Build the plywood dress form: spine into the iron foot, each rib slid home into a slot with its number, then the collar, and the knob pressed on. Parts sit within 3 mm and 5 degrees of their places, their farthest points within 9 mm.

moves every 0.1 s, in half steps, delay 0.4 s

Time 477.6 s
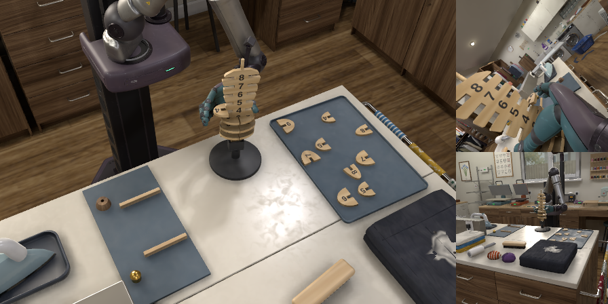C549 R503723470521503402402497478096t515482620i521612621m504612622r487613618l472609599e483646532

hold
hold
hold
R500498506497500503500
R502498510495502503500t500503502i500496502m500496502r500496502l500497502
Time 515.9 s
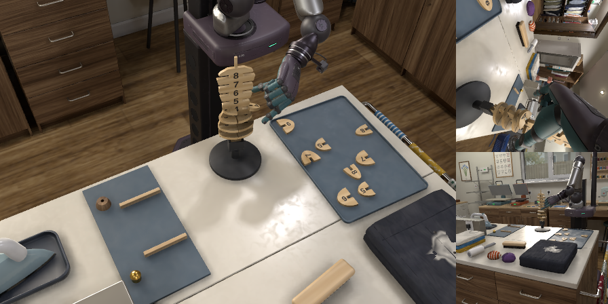C549 R523718474419557485519500402071t515488623i515604624m506543574r490540566l478539559e530626568

R465480509484432524500
R462482509483432522500
R462484509484434518500
R464486510484438515500
R465488512484440512500
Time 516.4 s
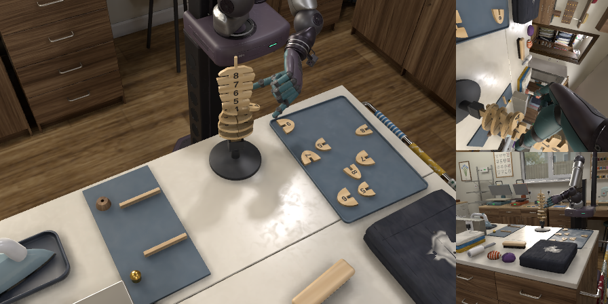C549 R524714474420545459546500411071t515488623i515604624m506543574r490540566l478539559e523624573

R467490513484442509500
R467492513485444508500
R468496514486444506500
R467500519486442506500
R466506523486438506500
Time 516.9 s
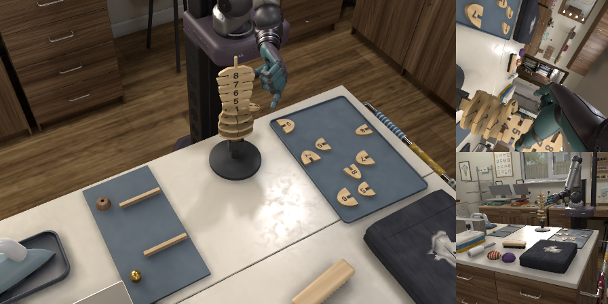C549 R518710474441529425578498438071t515488623i515604624m506543574r490540566l478539559e511622580

R466516532485432508500
R464528540484428509500
R469542547484432512500e532556303
R473550545484440512500e507566310
R482548535485454511500e486562348
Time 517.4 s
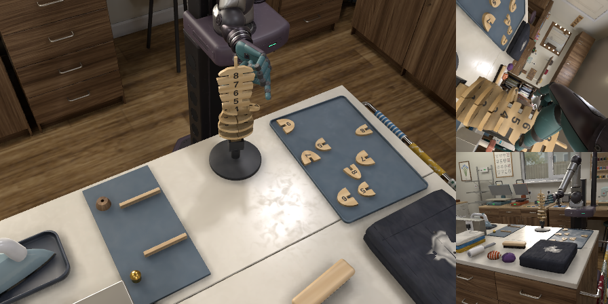C549 R513708476467518407594498466071t515488623i515604624m506543574r490540566l478539559e511622577

R491538516488468508500e473548395
R497526503490482505500e477532439
hold
hold
hold
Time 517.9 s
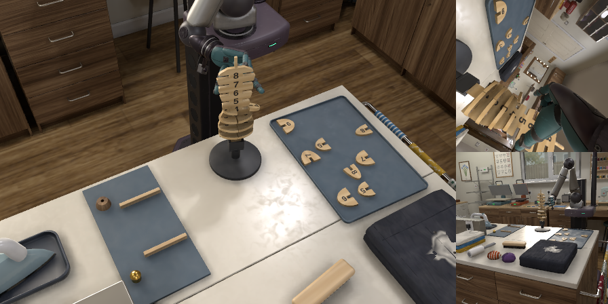C549 R508715483510506401599504510071t515488623i515604624m506543574r490540566l478539559e516630546

hold
hold
hold
hold
hold
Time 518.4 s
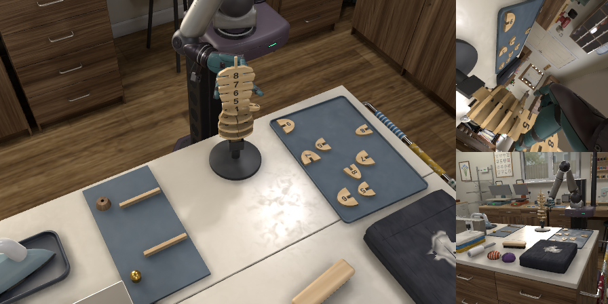C549 R508718483518503402598507518071t515488623i515604624m506543574r490540566l478539559e513634538

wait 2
Rt500498499i501505498m500501502r500500501
Rt500491496i502513494m499506516r500501510l500500502
Rt500483491i504519490m498536538r498518537l500503524
Rt498481487i505522485m498569534r495557546l496532545
Rt498486489m499578513r496586524l491573530
Rt500492492i502508492m500551495r500566503l490579498
Ri501504496r502534490l495547483
Ri500502498m500505497r502512493l500516487
Rl501505495
